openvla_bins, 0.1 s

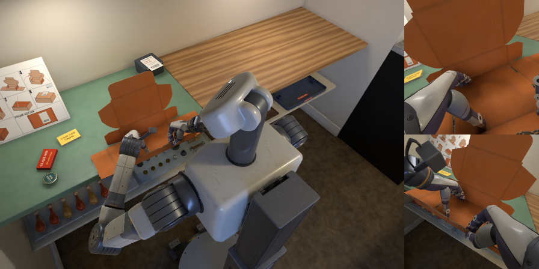R -129 33 1224, -35 76 55, -67 -61 42, 0, tips 16 38 124, 21 51 125, 5 51 125, -13 49 121, -27 49 110. L -263 45 1257, 24 40 89, 57 68 -46, 95, tips 15 8 124, 21 -101 126, 4 -102 125, -12 -103 121, -28 -102 104. Base. Camera 1873, 3 -64 -77

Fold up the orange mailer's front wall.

126 126 129 118 133 124 1 128 128 128 128 128 128 128 128 128 128 128 128 128 128 128 128 128 128 128 128 128 250 128 128 128 128 128 128 128 128 128 128 128 128 128 128 128 128 128 128
